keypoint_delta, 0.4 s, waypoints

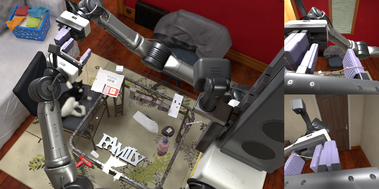R -222 644 564, -46 0 -89, -89 0 46, 0. L -164 665 552, 46 0 89, 87 21 -45, 54. Base. Camera 2482, 5 86 51, 100 -6 0

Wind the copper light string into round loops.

R499519500510500496492500505 L498509501497484501503515499 B500500500
